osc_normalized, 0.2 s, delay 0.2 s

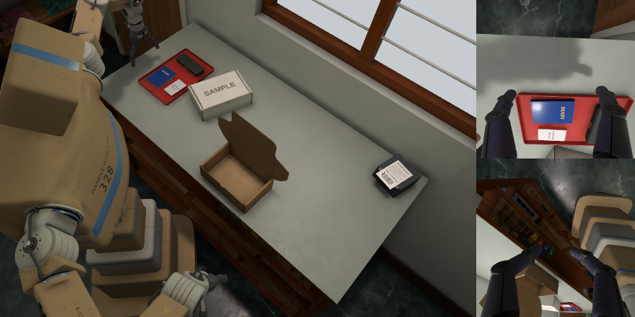R 343 -285 148, 14 31 -94, -99 0 -15, 45, tips 0 -31 146, 0 31 146. L 101 738 75, 4 -4 -100, 69 73 0, 126, tips 0 75 146, 0 -74 146. Base. Camera 384 -534 1227, 7 52 -85, 100 -9 2

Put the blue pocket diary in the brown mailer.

[0.000, 0.000, 0.000, 0.000, 0.000, 0.000, 0.28, 0.000, 0.000, 0.000, 0.000, 0.000, 0.000, -0.002, 0.000, 0.000, 0.000, 0.000, 0.000, -1.00, 0.000, 0.000, 0.000, 0.000, 0.000, 0.000, -0.008, 0.050, -0.023]
